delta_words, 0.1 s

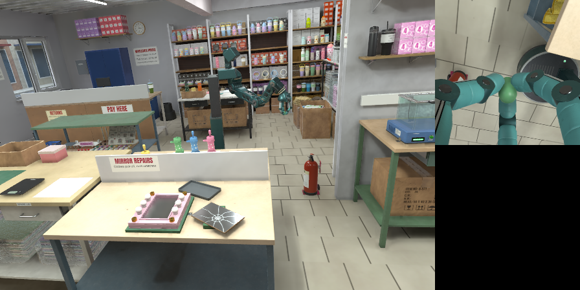R 463 536 2029, 0 100 -1, -92 1 40, 10, tips 0 -12 151, 11 6 151, -12 7 151. Base. Camera 827, -3 35 94, 100 9 0

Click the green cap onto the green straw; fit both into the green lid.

R right 0 tipaway 0 open 28t498530480i460485467m542475452 B439498543
